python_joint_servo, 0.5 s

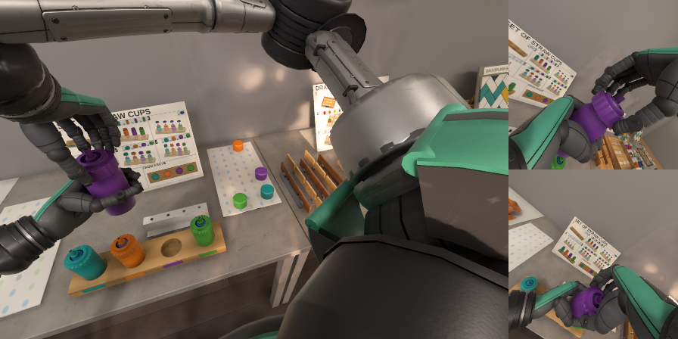R joints 112 30 -90 115 76 -102 104, 421 -42 397, -1 2 -100, 92 -39 -1, 52, tips 13 13 124, 21 78 126, 4 82 125, -13 75 122, -28 74 109. L joints 38 38 -52 108 117 -29 26, 404 -82 335, -43 -90 -5, -90 43 1, 11, tips 15 -27 122, 21 -59 123, 5 -49 122, -12 -55 120, -28 -71 109. Torso joints 389. Base. Head -44 42. Camera 67 -57 613, 52 -52 -68, -70 -72 1
right.servo_j([1.958, 0.525, -1.570, 2.001, 1.327, -1.775, 1.813])
right.gripper.move(0.052)
right.move_thumb(0.013, 0.013, 0.124)
right.move_index(0.021, 0.078, 0.126)
right.move_middle(0.004, 0.082, 0.125)
right.move_ring(-0.013, 0.075, 0.122)
right.move_little(-0.028, 0.074, 0.109)
left.servo_j([0.670, 0.667, -0.914, 1.886, 2.043, -0.498, 0.446])
left.gripper.move(0.011)
left.move_thumb(0.015, -0.027, 0.122)
left.move_index(0.021, -0.059, 0.123)
left.move_middle(0.005, -0.049, 0.122)
left.move_ring(-0.012, -0.055, 0.120)
left.move_little(-0.028, -0.071, 0.109)
torso.move(0.389)
base.move(0.000, 0.000, 0.000)
head.move(-0.773, 0.741)

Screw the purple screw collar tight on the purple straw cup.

right.servo_j([1.983, 0.486, -1.596, 1.967, 1.359, -1.807, 1.870])
right.gripper.move(0.069)
right.move_thumb(0.014, 0.005, 0.124)
right.move_index(0.021, 0.089, 0.126)
right.move_middle(0.004, 0.091, 0.125)
right.move_ring(-0.012, 0.088, 0.122)
right.move_little(-0.028, 0.089, 0.109)
left.servo_j([0.681, 0.674, -0.926, 1.893, 2.030, -0.486, 0.470])
left.gripper.move(0.000)
left.move_thumb(0.017, -0.053, 0.115)
left.move_index(0.020, -0.046, 0.120)
left.move_middle(0.004, -0.045, 0.120)
left.move_ring(-0.012, -0.052, 0.119)
left.move_little(-0.027, -0.070, 0.109)
head.move(-0.771, 0.741)
